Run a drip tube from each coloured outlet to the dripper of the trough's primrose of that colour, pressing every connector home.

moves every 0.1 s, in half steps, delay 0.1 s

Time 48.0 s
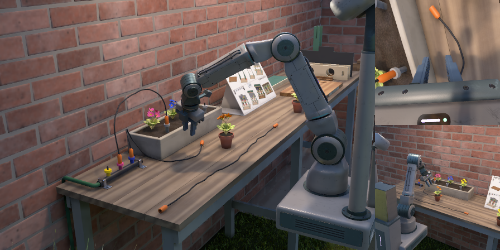C518 R499643679497589546576532443030e582558642

R533508548513474469500
R529510545513474469500
R526514543513474469500
R520518536513472469500
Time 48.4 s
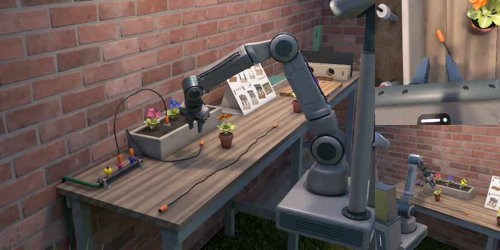C518 R505645689507584554590518461030e580559644

R517520530513472471500
R514524524511476475500
R506530515510482479500
R501526508507488487500
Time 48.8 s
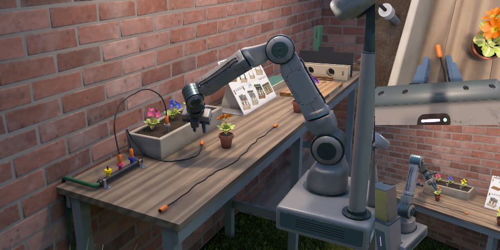C518 R508649693511578561597504477030e577561645

hold
R502504502500498498500
hold
R500500500
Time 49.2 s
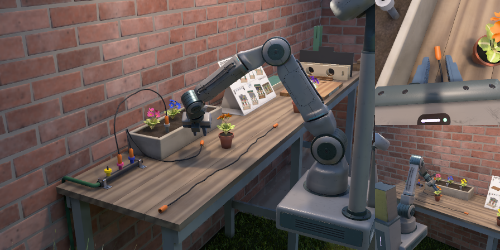C518 R508652694512576563598500481030e575562645

R500500502
R503512512
R505526527500502500500
R509540533
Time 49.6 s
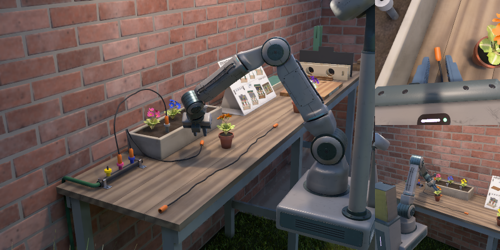C518 R509655698513576563598500480030e574562646

R507546531
R505546525
R504540519
R503528510
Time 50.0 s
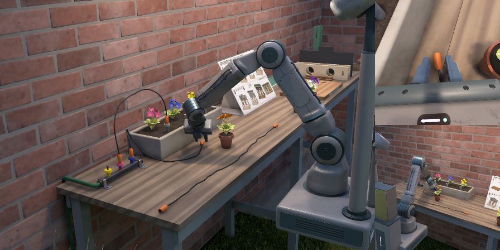C518 R510663702513576563598500480030e571565649

R502518504
R500510502
R500506500
hold
